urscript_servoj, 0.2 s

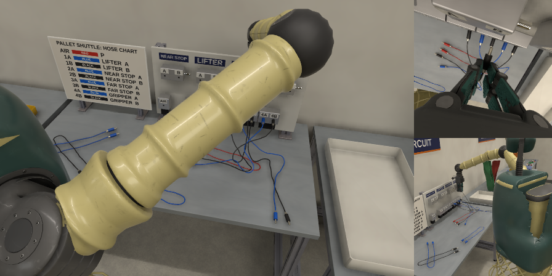R joints 119 21 45 77 -54 -67 12, 893 -133 1062, 1 1 -100, 43 -90 0, 12. Torso joints 687. Base. Camera 3 -553 1665, 63 43 -65, 59 -81 3
servoj([2.0798, 0.3740, 0.7911, 1.3483, -0.9360, -1.1717, 0.2103])
rq_move(227)
set_torso([0.687])
set_base([0.000, 0.000, 0.0000])

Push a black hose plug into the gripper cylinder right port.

servoj([2.0792, 0.3736, 0.7910, 1.3474, -0.9357, -1.1715, 0.2103])
rq_move(255)
set_base([0.000, 0.000, 0.0003])
